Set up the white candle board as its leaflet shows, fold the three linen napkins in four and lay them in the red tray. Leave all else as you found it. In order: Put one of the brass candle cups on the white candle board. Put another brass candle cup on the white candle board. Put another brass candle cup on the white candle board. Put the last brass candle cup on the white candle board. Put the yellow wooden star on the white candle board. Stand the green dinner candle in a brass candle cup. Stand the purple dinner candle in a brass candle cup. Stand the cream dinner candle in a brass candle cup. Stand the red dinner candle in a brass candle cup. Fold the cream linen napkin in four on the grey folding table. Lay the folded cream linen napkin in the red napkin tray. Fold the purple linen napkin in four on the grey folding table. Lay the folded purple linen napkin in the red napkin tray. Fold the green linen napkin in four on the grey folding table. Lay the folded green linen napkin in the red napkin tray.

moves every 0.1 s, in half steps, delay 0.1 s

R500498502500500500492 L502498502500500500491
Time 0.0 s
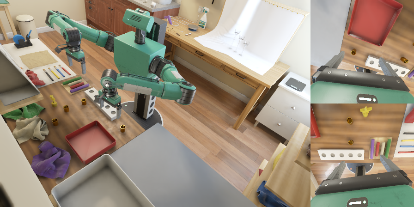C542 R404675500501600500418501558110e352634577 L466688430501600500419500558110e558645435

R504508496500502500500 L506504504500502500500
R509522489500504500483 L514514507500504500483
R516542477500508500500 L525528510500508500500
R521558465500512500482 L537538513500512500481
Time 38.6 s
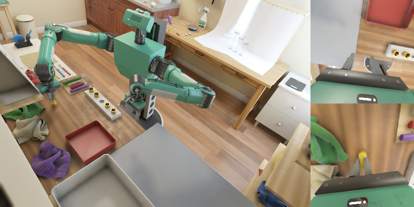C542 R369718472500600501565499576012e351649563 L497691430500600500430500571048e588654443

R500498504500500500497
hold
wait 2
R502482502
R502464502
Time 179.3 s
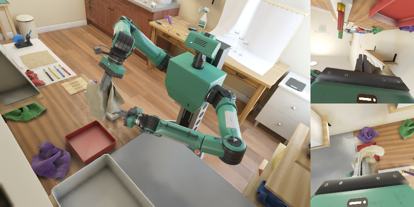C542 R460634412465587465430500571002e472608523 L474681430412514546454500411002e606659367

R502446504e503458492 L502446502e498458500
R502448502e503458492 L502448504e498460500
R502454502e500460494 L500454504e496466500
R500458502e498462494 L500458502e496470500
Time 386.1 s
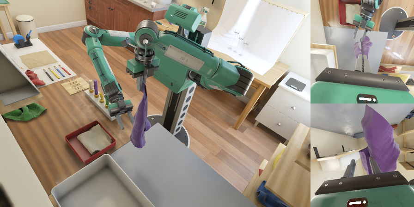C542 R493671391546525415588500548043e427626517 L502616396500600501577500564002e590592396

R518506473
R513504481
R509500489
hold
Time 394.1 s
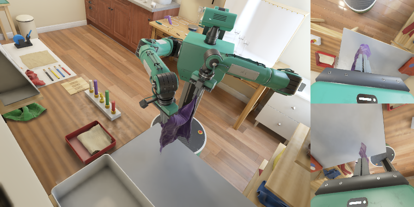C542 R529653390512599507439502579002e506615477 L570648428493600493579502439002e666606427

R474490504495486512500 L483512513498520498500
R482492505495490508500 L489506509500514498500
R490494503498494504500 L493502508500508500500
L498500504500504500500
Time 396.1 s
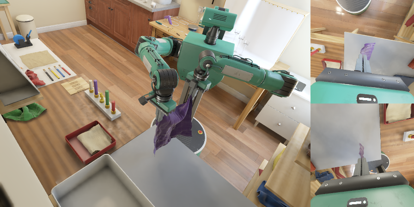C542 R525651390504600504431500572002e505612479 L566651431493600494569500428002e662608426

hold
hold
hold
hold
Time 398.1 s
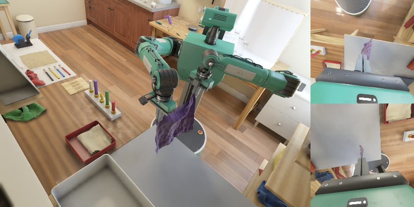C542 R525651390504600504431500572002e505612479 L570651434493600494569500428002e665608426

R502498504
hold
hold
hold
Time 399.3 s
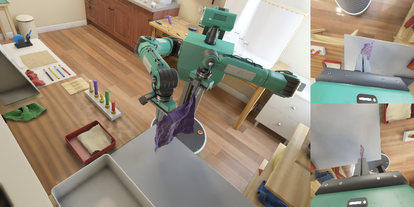C542 R525651390504600504431500572002e504612479 L570651434493600494569500428002e665609426

hold
hold
hold
hold
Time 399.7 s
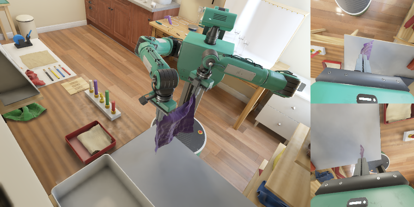C542 R525651390504600504431500572002e504612479 L570651434493600494569500428002e665609426

hold
R502498502 L502500502
R508504499 L508506497
R515512493 L517512491500500498500
R525522486 L525520486
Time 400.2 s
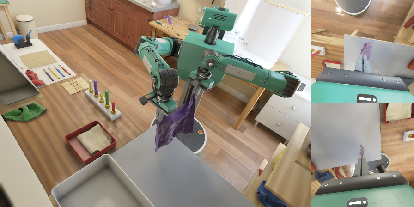C542 R525651390504600504431500572002e505613478 L571651434493600494569500428002e666609426

R533528482 L531528482
R529536486496500500500 L527538484498498498500
R519542493494498498500 L519546491494500496500
R500546506494498494500 L502546506492500493500e490510495
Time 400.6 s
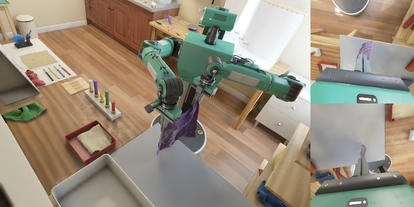C542 R532658386504600503431500572002e509616475 L576658430494600494570499428002e671613424

R487546517492500493500 L485544519492500493500e472506496
R474538528492500493500 L474538528494500494500e460504497
R469532536496500494500e441514532 L469532534496500496500
R469526536496500496500e448510530 L469528536496500496500
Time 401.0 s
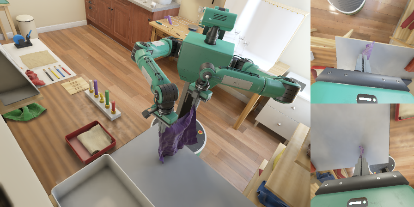C542 R529668389508600498430507572002e498621479 L574668432499599489570493429002e667615423

R471526536496500496500e450514530 L469528536496500496500
R469528536496500496500 L469530534496500496500
R469528534496500496500 L469530534496500498500
R469530534496500496500 L469530534496500498500
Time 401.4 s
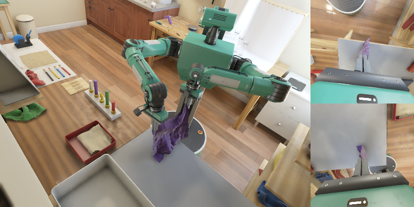C542 R522674396511599495431511571002e485623487 L568675440502599486569488429002e656615424

R471532534 L469530534496502498500
R472532532498500498500 L471532534498502498500
R472532532 L474534532498500498500
R474534532498500498500e470516528 L472534530
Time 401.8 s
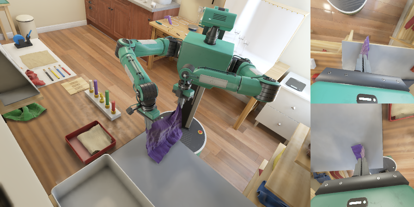C542 R515682403513599493431514571002e476627495 L560682447504599484569485429002e645618424

R474534532e472514530 L472534532498500500500
R474532530 L474534532498500500500
R474534530498500500500 L474534530e455514511
R474534530498500498500 L474534530498500498500
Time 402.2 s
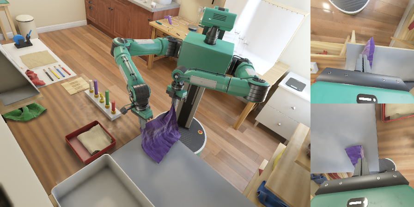C542 R509690410514599492432515571002e469630502 L554690454505598482569484429002e635621426

R472534532 L474534532
R472532532 L472534532
R473530534498498500500 L472532532
R471530534 L471530534
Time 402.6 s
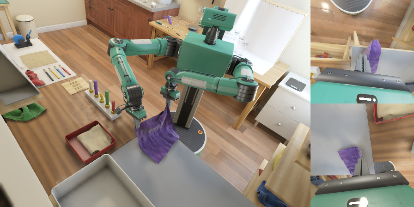C542 R502698417515598492432517571002e463635509 L547698460506598482569482430002e625624429

R469530534e482512529 L471530536
R471528534 L469528536
R471526534 L469528534
R469526536 L471528536e456516523
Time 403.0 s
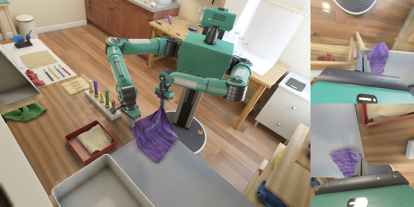C542 R495705424516598491431517570002e458637517 L540705468506598482569482430002e615629432

R469526534 L471526534
R474524530 L474522530
R478520526 L478520524
R485512519 L485514519
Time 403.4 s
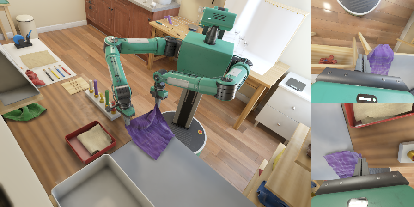C542 R488711431516598491431517570002e454640525 L533711475506598482569482430002e606633437

R491506511 L491508513
R500502506
L502500502
R502498502
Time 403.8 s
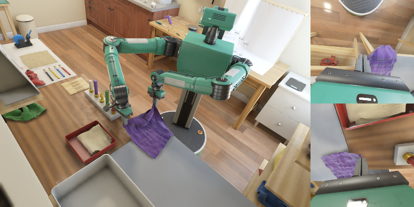C542 R485714434516598491431517570002e453642527 L530714478506598482569483430002e603635439

hold
hold
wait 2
R502496498
hold
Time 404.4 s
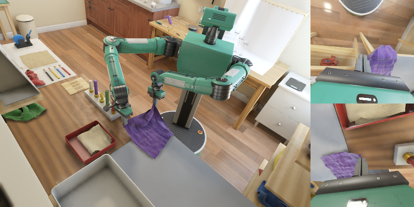C542 R485714434516598491431517571002e453642528 L530714478506598482569483430002e603635439

hold
hold
R510496497502500502500 L508494497
R517492489504500504500 L517490491504500504500
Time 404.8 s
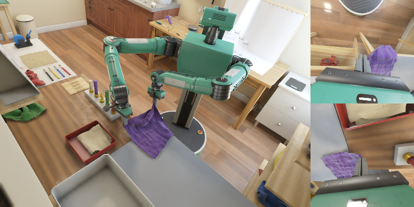C542 R485714434516598491431517571002e453642527 L530714478506598482569483430002e603635439

R525486482508500507500 L523488484507500509500
R532484476509500509500 L530486480509500509500
R536484473511500511500e530482442 L532484478509502509500
R536482473511500513500e537478435 L532484478511502511500
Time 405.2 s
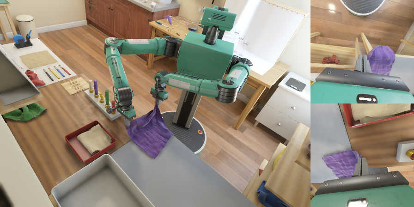C542 R490712430511599496431510571002e456640520 L535712474501599486570489429002e611635434

R538482473511500513500e539480439 L532486478511500511500
R538486473511500511500 L534488478511500511500
R538492471509500511500 L534492476511500511500
R538498471509500511500 L534498474509500509500e564508475
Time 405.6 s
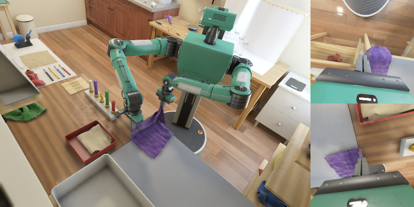C542 R498708423502600505431498572002e465635507 L541709469493600495569501428002e624636427

R538504471509500509500 L534504474509500509500
R538508471507500509500 L534506474509500509500
R538510471507500509500 L534510476507500509500
R536510471507500509500 L532512476508500507500
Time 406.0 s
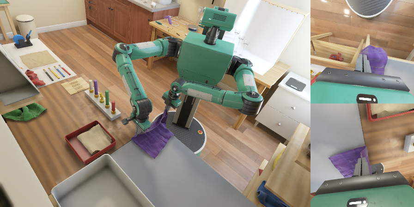C542 R506710416496599512431488572002e474635495 L548709463486599502569511429002e638638422

R532510474506500506500 L528510478508502507500
R528508480504498506500e543504461 L523508482506500506500
R519504487504498504500 L519506489504500504500
R513500491502500502500 L512504495
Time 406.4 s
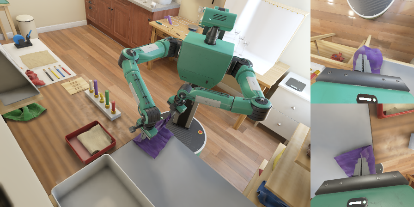C542 R513712410490598517432481570002e483637486 L554712458481598507568519429002e649643419

R506502496 L506502498
hold
hold
hold
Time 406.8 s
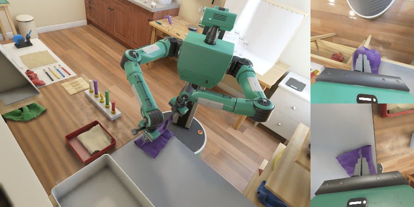C542 R515713409490598518432480570002e486637484 L556713457480598508568520429002e652643419

hold
R506500496502500502500 L504502496502500502500
R513506491 L509506493
R521512484502500502500 L515512487504500502500
R526514478502500502500 L519516485504500504500
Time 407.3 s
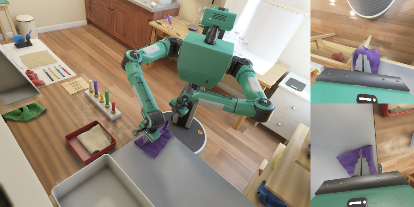C542 R516713408489598519432479570002e488638482 L556713456479597509568521430002e654644419

R528516476502500504500 L521518484506500504500
R528518476502500504500 L521518484506500504500
R524516478502500502500 L519516485504500504500
R521512482502500502500 L515512487502500504500
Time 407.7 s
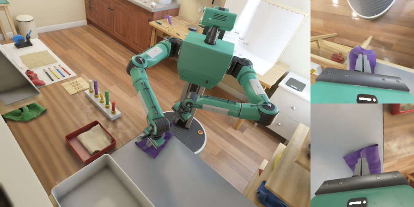C542 R522717402487597521433476570002e496642476 L560718452476596513567526431002e661649418

R515508489 L511508491502500502500
R509504493500500502500 L508506497502500500500
R504502498
hold
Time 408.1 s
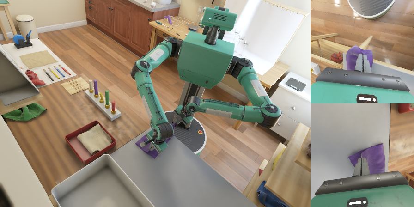C542 R525720399486597522433474570002e502644473 L563720450475596514567528431002e665651418

hold
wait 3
R498498502
hold
R498498502
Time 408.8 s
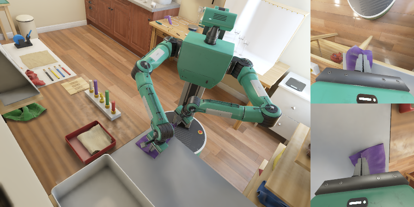C542 R525720399486597522433474570002e502644473 L563720450475596514567528431002e665651418

hold
hold
R500500502502500500500 L500502502506500504500
R502502500 L500504502509500509500
R504506500502500502500 L500508500513500513500
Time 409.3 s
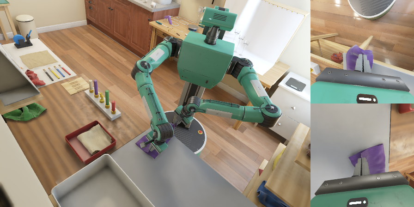C542 R525720399486596522433474569002e503645473 L563720450473595515567530432002e666652418

R502508500502500504500 L500510500517500517500e536530505
R502510500502500504500 L500510500519500519500e542538507
R504510498504500504500 L500510500521500520500e541544509
R502510498 L500510502520500522500e539550513
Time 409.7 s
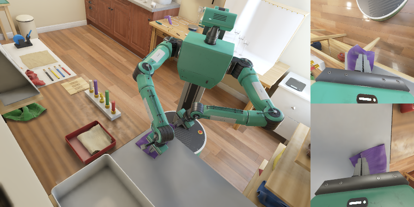C542 R525723398484596524433472569002e505646472 L563722449462589526562545436002e674658419

R502510500504500502500 L500510500520500522500
R502510500504500504500 L498510500521500520500
R502512500 L498510502521500520500
R502510500502500502500 L500508500519500517500
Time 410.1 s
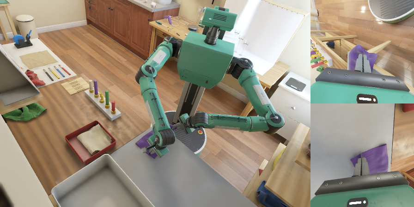C542 R526725398482595527434468568002e509649470 L562725449450577540554564445002e682669422

R502506502502500502500 L500506502515500515500
R502504502 L500504502509500511500
R500502502 L500502502508500507500
hold
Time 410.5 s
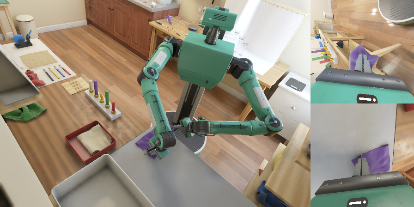C542 R527727397480594528435466568002e511651469 L562726448441565548546575453002e687677426

R500500502502500500500
hold
R500498504
hold
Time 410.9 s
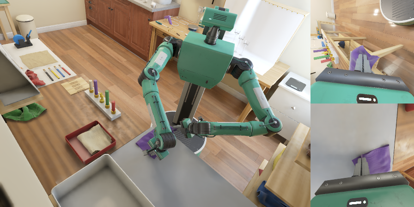C542 R527728397480594529435466568002e513651469 L562726448441564549545577455002e687678426

hold
hold
L498500502
hold
L498498504
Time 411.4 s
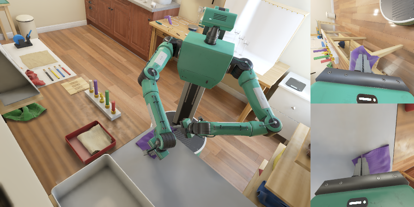C542 R526728397480594529435466568002e512651469 L562727448441564549545577455002e687678426

hold
hold
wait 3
R500498502500500500514 L500500502500500502518
hold
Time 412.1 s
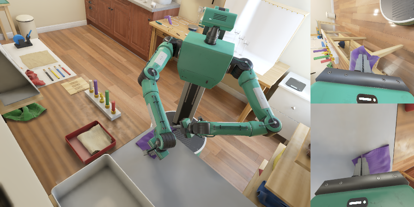C542 R526728397480594529435466568002e512651469 L562726449441564549545577455002e687678426

L500498502500500500500
R500498504
hold
hold
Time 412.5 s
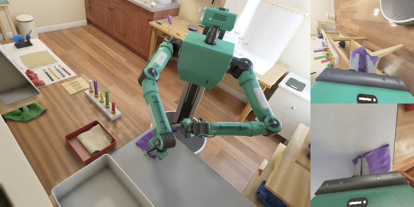C542 R527728397480594529435466568002e513651469 L562727448440563549545577455020e687679426

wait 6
R500498504
hold
hold
R500492502 L506494500
R502486500 L512488497500500500504
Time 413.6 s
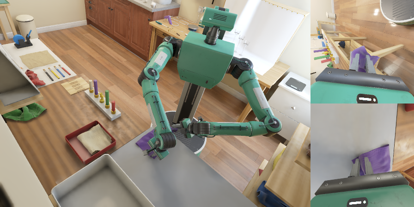C542 R527728397480594529435466568016e512651469 L562727449440563549545577455020e687679426

R504480498e514490495 L521480494e516486499
R506474496498500500500 L525476492498500498503
R504470498496500498500 L523478492491500491500
R502470502494500494500 L519482493485500485500
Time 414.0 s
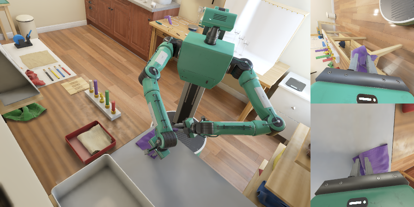C542 R527724396480594528435466568016e513648468 L566723447441564549545577454026e691676426

R496470504491500491500 L515484493479500480500
R496470506487500489500 L514484495478500478504
R496474506489500489500 L512486497479500480500
R498478506491500491500 L510488497483500483500e481462489
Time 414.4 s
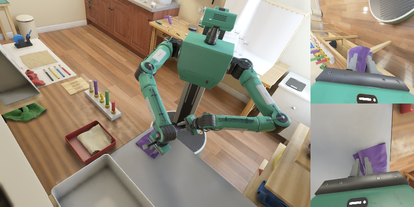C542 R527718396486597522433475570016e506644471 L570720445450578539554563444030e690666423

R500484504492500493500 L508490497489500487500e483466491
R498490504496500496500 L506494498493500491500e486482495
R500494504
hold
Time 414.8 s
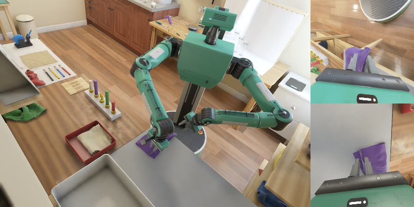C542 R527714397491598516432482571016e500641474 L572718444458586530560551439030e687659422

hold
L500498502
hold
hold
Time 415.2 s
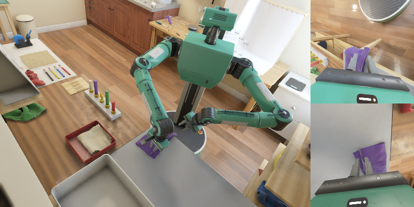C542 R527714397491598516432482571016e500641474 L572718444459586530560551439030e687659422

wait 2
R502498506498500498500 L502498502498494500500
R503498510496500496500 L502498502498488500503
R503498514494500494500 L504498502496480502500
R505498516492500493503 L506498500496472502500
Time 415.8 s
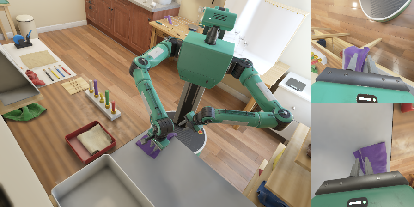C542 R527714397493599515431484571016e498641475 L572718444457586528563550441033e688658422

R507498519490500493500 L506498500496470502500
R506496521491500491500 L506498498494468504504
R506496521493500491500 L508498499494468504500e514492503
R509496519493500491500e477500516 L508498499496468502503
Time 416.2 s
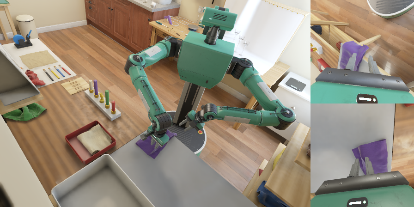C542 R529714401498600509431492572019e491640480 L574718443451586514574550455037e692658423

R509496519493500491500e477496518 L508498499496468502500
R507496519493500491500 L510500499496468502500
R506498521493500491500 L510500501496468502500
R508498521493500491503 L508500501494468502504
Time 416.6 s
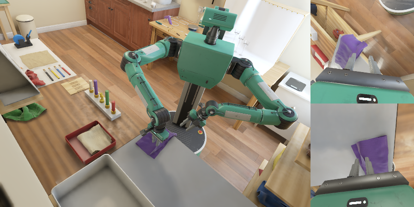C542 R530714405504600503430501572019e485639484 L576718442448585499582550473040e694658424

R507498519491500491500 L508500499494468502500
R509498519491500491500 L508500501496468502500
R509500519493500491500 L508500501496468502500
R509500519492500493500 L508502501494466502504
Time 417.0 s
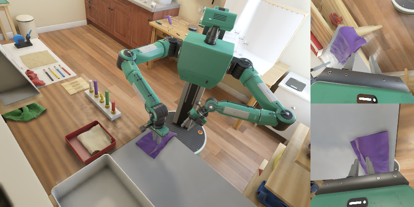C542 R532714408511599496431510571022e479640489 L577718442449584483586550492044e694662424

R509500519492500493500 L508502499494466502500
R508500521493500491500 L508502501496468502500
R508502521493500491500 L508504503496470504500
R508504521492500493500 L508506503493474508505
